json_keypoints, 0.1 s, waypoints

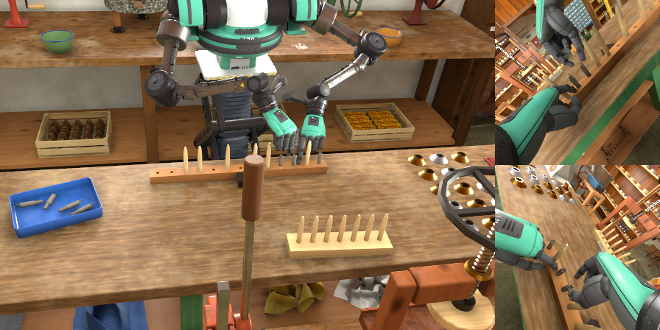R 539 -4 90, 0 1 -100, 84 55 0, 11, tips 15 28 124, 15 66 126, 7 43 74, -10 40 66, -21 39 60. L 486 96 13, 21 -11 -97, -87 43 -24, 0, tips 32 -78 95, 30 -118 117, 5 -40 64, -10 -38 59, -22 -37 55. Base. Camera 1654 -501 913, -76 26 -59, 29 96 6
{"right": {"points": [539.6, -4.4, 209.9, 526.1, -12.2, 89.9, 552.2, 4.8, 89.9], "thumb": [15.3, 28.2, 124.4], "index": [15.3, 65.6, 125.5], "middle": [6.5, 43.1, 74.2], "ring": [-10.0, 39.8, 66.0], "little": [-21.3, 39.1, 59.7]}, "left": {"points": [460.8, 109.7, 129.5, 477.4, 100.7, 10.6, 494.9, 92.2, 15.4], "thumb": [32.3, -77.8, 94.6], "index": [29.7, -118.4, 117.3], "middle": [5.3, -39.7, 64.0], "ring": [-9.5, -37.7, 58.7], "little": [-22.0, -37.4, 54.8]}, "base": [0.0, 0.0, 0.000]}

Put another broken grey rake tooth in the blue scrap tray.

{"right": {"points": [540.0, -4.5, 185.7, 529.6, -10.7, 65.6, 551.2, 3.0, 65.7], "thumb": [14.8, 32.1, 124.4], "index": [15.3, 60.7, 125.5], "middle": [6.5, 43.3, 74.1], "ring": [-10.3, 40.1, 64.9], "little": [-20.8, 39.2, 59.5]}, "left": {"points": [462.8, 108.5, 113.1, 471.7, 104.8, -7.0, 489.5, 96.1, -3.7], "thumb": [32.7, -78.1, 95.3], "index": [26.4, -81.3, 126.3], "middle": [5.3, -39.8, 63.9], "ring": [-9.5, -37.7, 58.6], "little": [-21.9, -37.4, 54.7]}, "base": [0.2, 0.2, 0.000]}
